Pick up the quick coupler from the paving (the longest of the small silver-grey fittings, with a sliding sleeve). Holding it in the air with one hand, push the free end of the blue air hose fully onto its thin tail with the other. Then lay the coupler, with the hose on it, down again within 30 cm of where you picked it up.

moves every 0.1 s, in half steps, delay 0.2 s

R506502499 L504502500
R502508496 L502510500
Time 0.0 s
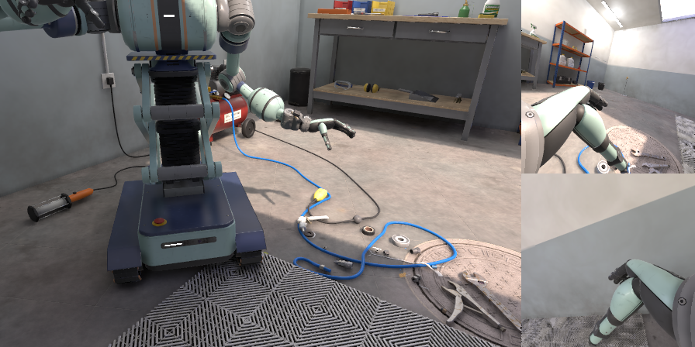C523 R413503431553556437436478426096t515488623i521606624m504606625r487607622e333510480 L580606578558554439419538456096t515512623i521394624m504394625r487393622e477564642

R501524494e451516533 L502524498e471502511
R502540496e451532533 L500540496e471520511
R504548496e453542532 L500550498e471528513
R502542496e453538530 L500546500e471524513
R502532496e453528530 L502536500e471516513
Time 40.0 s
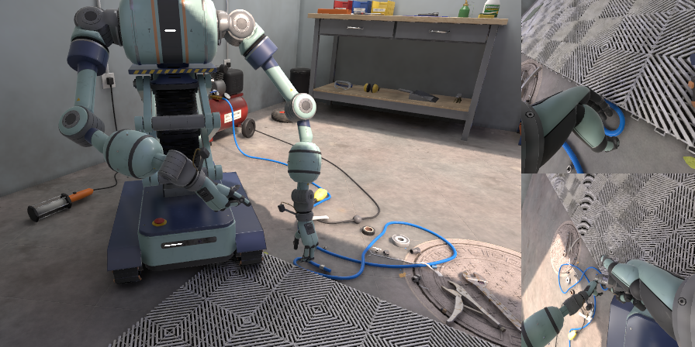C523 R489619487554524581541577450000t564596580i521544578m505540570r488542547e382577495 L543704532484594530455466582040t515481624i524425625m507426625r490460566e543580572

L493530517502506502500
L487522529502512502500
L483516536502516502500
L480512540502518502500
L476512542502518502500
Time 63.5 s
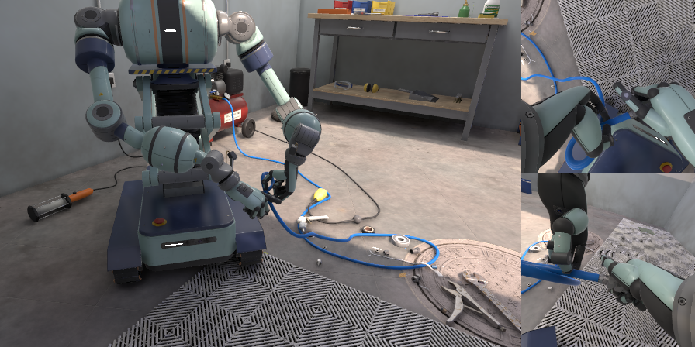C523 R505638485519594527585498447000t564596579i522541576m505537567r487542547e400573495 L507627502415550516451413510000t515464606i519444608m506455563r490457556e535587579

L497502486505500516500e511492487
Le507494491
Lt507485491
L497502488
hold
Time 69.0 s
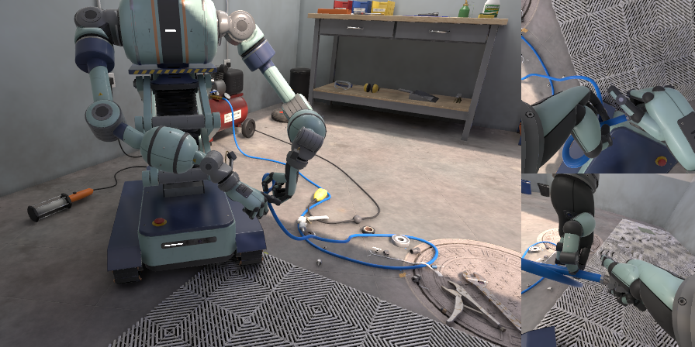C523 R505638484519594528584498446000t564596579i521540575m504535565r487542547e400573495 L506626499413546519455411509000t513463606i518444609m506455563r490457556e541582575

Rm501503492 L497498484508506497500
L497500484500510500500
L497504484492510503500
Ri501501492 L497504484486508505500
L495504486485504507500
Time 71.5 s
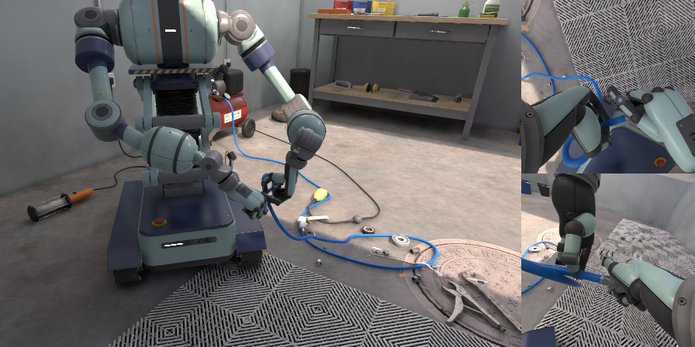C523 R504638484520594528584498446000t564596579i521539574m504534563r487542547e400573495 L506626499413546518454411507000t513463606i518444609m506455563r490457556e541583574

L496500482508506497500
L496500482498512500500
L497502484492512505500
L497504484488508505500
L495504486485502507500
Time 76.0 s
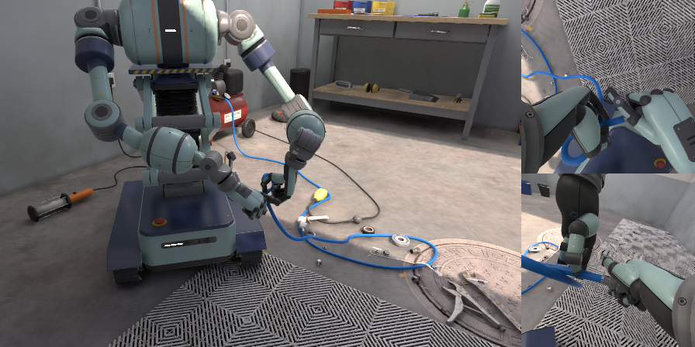C523 R504638484520594528584498446000t565596579i521537573m505533562r487542547e400573495 L506626498414547518453412505000t512462605i518443609m506455563r490457556e540582572

L497502492
L500502498
L502502502
L505502506
L505504506
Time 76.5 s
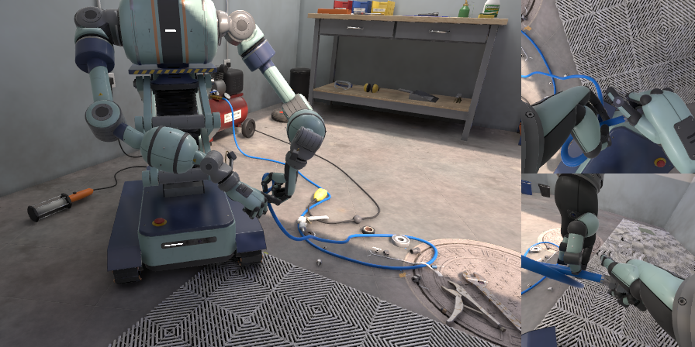C523 R505638484520594528585498447000t565596579i521537573m505533562r487542547e400573495 L506626499413547518453412505000t512462605i518444609m506455563r490457556e541582573

L505504506
L505504506
L507504505
L504504504
Ri501502493 L504504502
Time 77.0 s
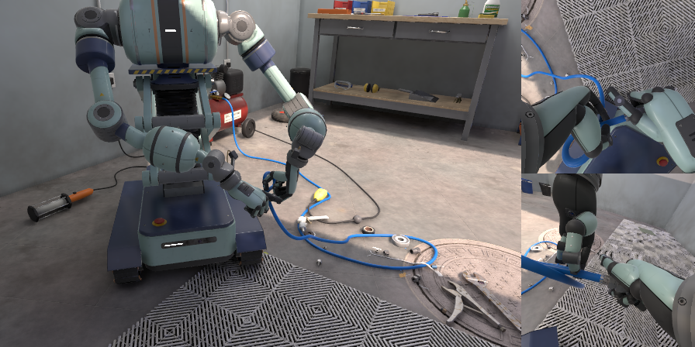C523 R506638486519594527585498447000t567595579i521537573m505533562r487542547e401573496 L507626502413547518454412506000t514463606i519444609m506455563r490457556e542582576

hold
Ri501501497m501502498r500501501
Ri501501496
hold
Ri500501496m500502497
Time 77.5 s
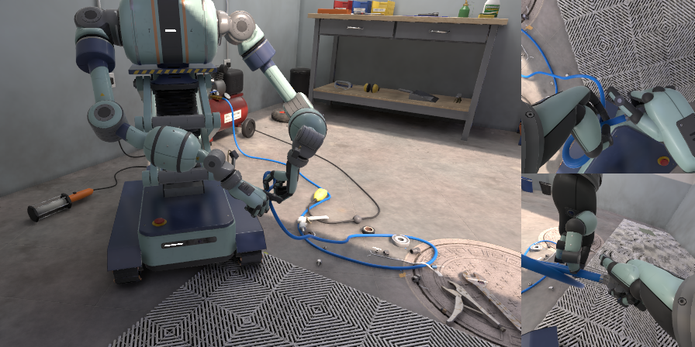C523 R506638486518595526585498447000t567595579i521537574m505533563r487542547e401574496 L507626502413547518454412506000t514463606i519444609m506455563r490457556e542582577

Ri500501491m500504492r500501498 L504504502
Ri500501496m500502497r500501500 L505504506
Ri501501495 L507504505t506476482
Rm500502497r500501500 L507506505
Ri501501490m500505491r500502498
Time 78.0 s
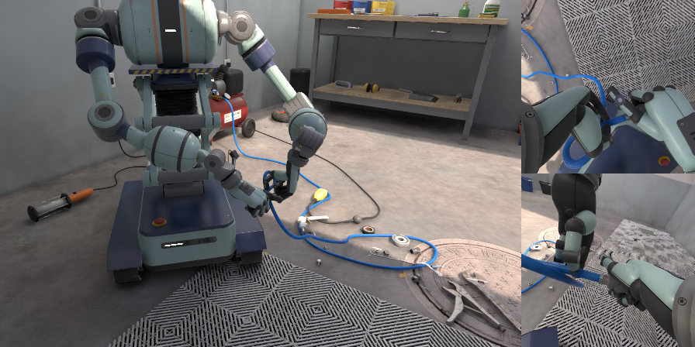C523 R506638487518595526585498447000t567594579i521537574m505533564r487542548e401574496 L508626503413547518454412506000t515463606i519444609m506455563r490457556e542582577

hold
L502504498
L501504494
L499504494
L499504494
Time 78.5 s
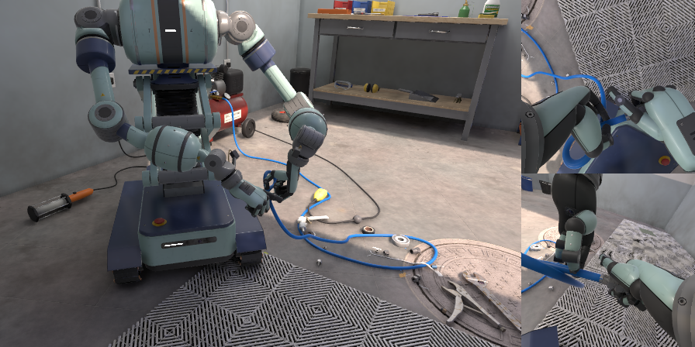C523 R506638487518595526585498447000t568594579i521537573m504533562r487542547e401574496 L508626503413547518454412506000t515463606i519444609m506455563r490457556e542581578

Rm501505493 L502504496
hold
Ri501502493m501504493
Ri500501497m501502498r500501501 Lt505476482
Rt497501501
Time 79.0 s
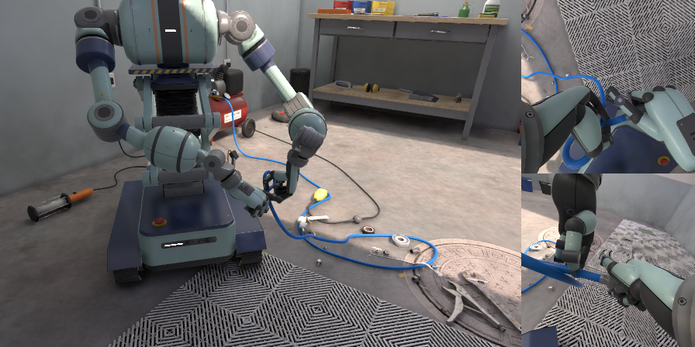C523 R506638486518595526585498447000t567594579i521537573m505533562r487542547e401574496 L507626502413547518454412506000t515463606i519444609m506455563r490457556e542582577

Ri500505502m500505508r501499510
Ri501511509m500516523r501503526
Ri501521515m500526529r500511537
Ri501519512m500524523r500515532 Lt504479485i505521484m500499499r500500499
Ri501515507m500514511r498515519 Lt503481486i505520485
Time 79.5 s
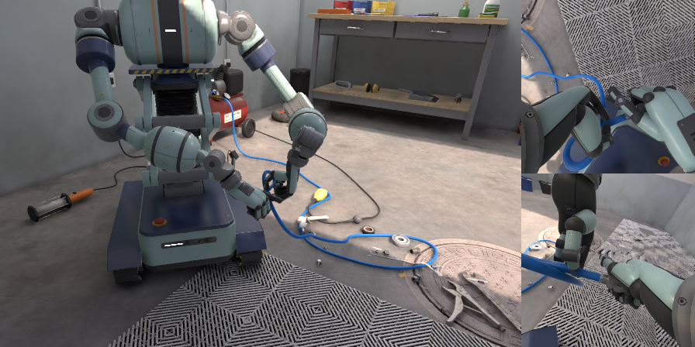C523 R505638486518595526585498447000t566595580i522544581m505541578r489541565e401574496 L508626502414547518453412506000t515463606i519444609m506455563r490457556e542582577

Ri500506502m500506503r499508507 Lt503478484i505522483
Ri500501500m500502501 Lt504476482i506524480
Ri500499500
Rr500500499
hold
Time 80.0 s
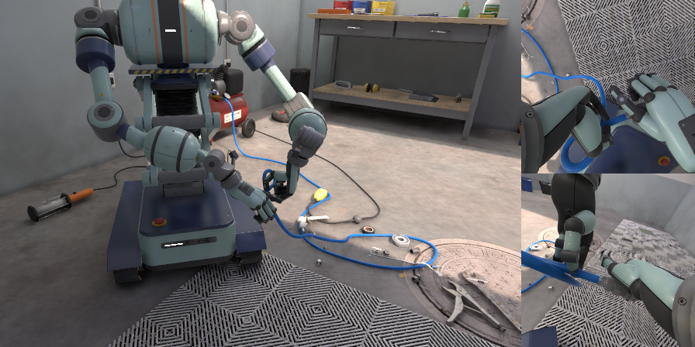C523 R506638486518595526585498447000t565595580i522561590m505561595r488557591e401574496 L508626502413547518453412506000t515463606i519444609m506454562r490457555e542582577

hold
hold
R507498483i500505506m500506506r500505507 L514508517500498498500
R509490467i500503503m500503504r500503504 L526516538500492496500
R500486456i500509508m500510509r500509508 L535526551499486492500
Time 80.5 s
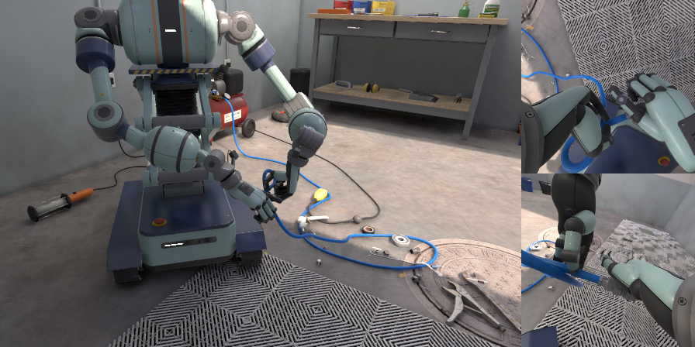C523 R506638486518595526585498447000t565595580i523560591m505561595r488558590e401574496 L508626503413547518453412506000t515463606i518444609m506454562r490457555e542582577

R484490455i500503503m500504503r500503503e453480466 L539534551499482488500t503478483i505523482
R472494456i500510507m500512507r500510507e441482465 L540542541499480484500i505523481
R469500463i500504502m500504502r500504503e435488470 L535546529501478484500t503477481i505524480
R471504468i500512506m500513506r499512506 L534548523501476484500
R476504476m500509504r499509505 L532548521500476482500t503477482
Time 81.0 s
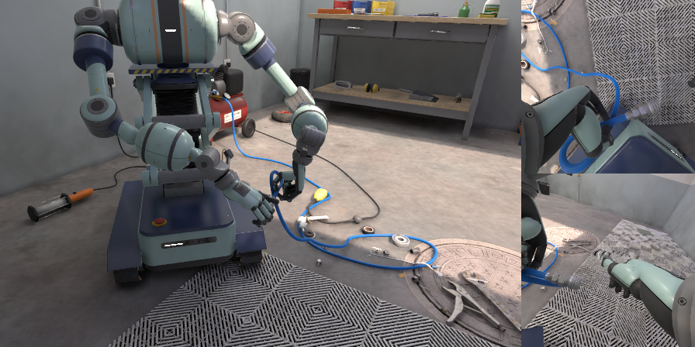C523 R502634476518595526585498447000t565595580i523570600m505573606r488568600e399569491 L517634515417556505444417499000t514463606i519444609m506454562r490457555e544579592

R489504485m500508504 L530548519500476482500
Rr500503501 L528548518500476482500
R504506496 L530548517500476482500
L530548517500476482500
L528548518500476482500
